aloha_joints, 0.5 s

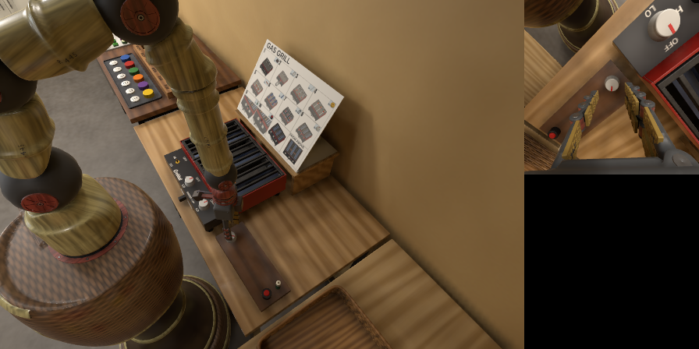R joints 26 11 53 111 -1 4 28, 337 -147 95, 0 0 -100, 80 61 0, 50. Torso joints 394. Base. Camera 79 -542 946, 45 43 -78, 69 -72 0
[0.449, 0.196, 0.929, 1.940, -0.015, 0.074, 0.486, 0.38, 0.394, 0.000, 0.000, 0.000]

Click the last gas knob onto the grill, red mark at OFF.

[0.447, 0.214, 0.962, 1.911, -0.076, 0.047, 0.549, 0.38, 0.394, 0.000, 0.000, 0.000]
